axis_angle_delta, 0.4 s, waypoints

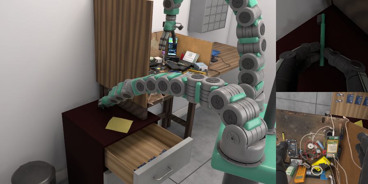R 538 -330 1086, 0 0 -100, 22 98 0, 126, tips 0 -75 146, 12 74 147, -12 74 147. L 919 -214 641, 61 -43 -66, -76 -57 -33, 3, tips 0 10 145, 12 -10 147, -12 -11 147. Camera 116 1184 1537, 33 -83 -44, -92 -39 4

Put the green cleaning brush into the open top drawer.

right position: 0.0 0.0 0.0
left position: -0.2 -0.1 0.0; rotation: 0.94 0.27 -0.23 0.7; gripper: 0.0; thumb: 0.0 -0.7 -0.2; index: 0.0 0.5 -0.1; middle: 0.0 0.6 -0.1
